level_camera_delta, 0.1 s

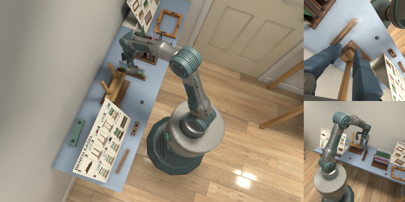R -16 1315 680, 4 99 -10, 17 -10 -98, 36. Base. Camera 1525, 8 94 33, 100 -9 0

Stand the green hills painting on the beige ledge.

R504504525503520501490 B500500500
